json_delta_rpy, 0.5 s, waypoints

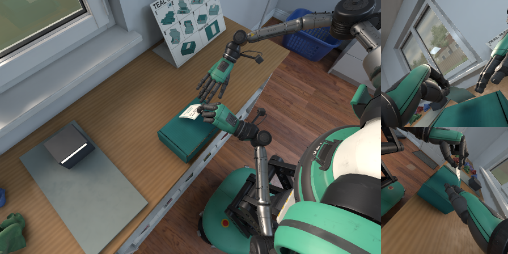R 481 -173 868, -1 11 -99, -1 99 11, 30, tips 55 104 74, 27 143 97, 5 153 102, -17 140 104, -40 123 85. L 444 -8 949, 84 17 -51, -50 -14 -86, 0, tips 14 -40 124, 23 -49 125, 6 -52 125, -10 -43 56, -22 -42 51. Base. Camera 248 317 1545, 27 -37 -89, -77 -64 3

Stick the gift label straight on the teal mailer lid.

{"right": {"position": {"x": 0.0, "y": 0.2, "z": -0.2}, "thumb": {"thumb_x": 0.0, "thumb_y": 0.3, "thumb_z": 0.0}, "index": {"index_x": -0.3, "index_y": -0.2, "index_z": 0.3}, "middle": {"middle_x": 0.2, "middle_y": -0.7, "middle_z": 0.6}, "ring": {"ring_x": -0.8, "ring_y": 4.8, "ring_z": -5.8}}, "left": {"position": {"x": -6.9, "y": -0.2, "z": -14.6}, "rotation": {"roll": 0.0, "pitch": 0.0, "yaw": -2.0}, "grip": 0.01, "thumb": {"thumb_x": 3.9, "thumb_y": -14.4, "thumb_z": -5.2}, "index": {"index_x": -2.6, "index_y": 9.3, "index_z": -4.1}, "middle": {"middle_x": -0.8, "middle_y": 5.0, "middle_z": -2.3}, "ring": {"ring_x": -0.1, "ring_y": -0.3, "ring_z": -0.2}, "little": {"little_x": 0.7, "little_y": 0.8, "little_z": 0.6}}, "base": {"forward": -0.1, "left": 0.0, "turn_left": 0.0}}
